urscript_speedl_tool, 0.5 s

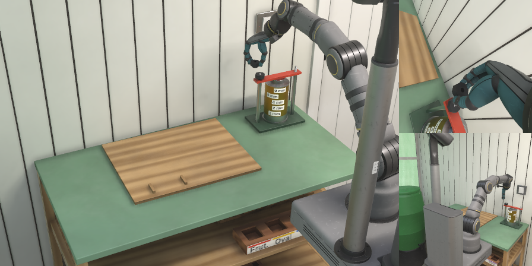R 174 847 1784, 0 100 0, -81 0 58, 24, tips 13 20 104, 17 57 105, 4 56 105. Base. Camera 1096, 0 53 85, 100 1 0

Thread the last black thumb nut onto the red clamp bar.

speedl(in_tool([-0.200, -0.102, 0.009, 0.00, 0.00, -0.04]), a=5)
rq_move(228)
set_thumb([0.000, 0.007, -0.003])
set_index([0.001, -0.002, 0.000])
set_middle([0.000, 0.000, 0.000])
set_base([0.000, 0.000, 0.000])
